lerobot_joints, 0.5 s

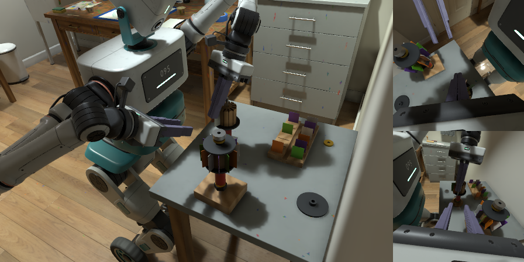R joints 145 97 -117 137 -44 62 -31, 306 -158 184, 21 81 -54, 97 -25 0, 36. L joints 137 22 -113 104 -28 63 -53, 330 -32 157, -18 -39 -90, -91 42 0, 0. Torso joints 200. Base. Camera 686 -653 652, -44 65 -61, 85 51 -7
{"right_j1.pos": 144.8, "right_j2.pos": 96.7, "right_j3.pos": -116.8, "right_j4.pos": 137.4, "right_j5.pos": -44.3, "right_j6.pos": 62.4, "right_j7.pos": -31.5, "right_grip.pos": 28, "left_j1.pos": 136.9, "left_j2.pos": 22.1, "left_j3.pos": -113.5, "left_j4.pos": 104.4, "left_j5.pos": -28.0, "left_j6.pos": 62.5, "left_j7.pos": -53.1, "left_grip.pos": 0, "t1.pos": 200.1, "forward.pos": 0.0, "left.pos": 0.0, "turn_left.pos": 0.0}

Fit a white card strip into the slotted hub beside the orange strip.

{"right_j1.pos": 144.8, "right_j2.pos": 96.6, "right_j3.pos": -116.7, "right_j4.pos": 137.4, "right_j5.pos": -44.3, "right_j6.pos": 62.4, "right_j7.pos": -31.4, "right_grip.pos": 28, "left_j1.pos": 136.9, "left_j2.pos": 22.1, "left_j3.pos": -113.5, "left_j4.pos": 104.4, "left_j5.pos": -28.0, "left_j6.pos": 62.5, "left_j7.pos": -53.0, "left_grip.pos": 12, "t1.pos": 200.0, "forward.pos": 0.0, "left.pos": 0.0, "turn_left.pos": 0.0}
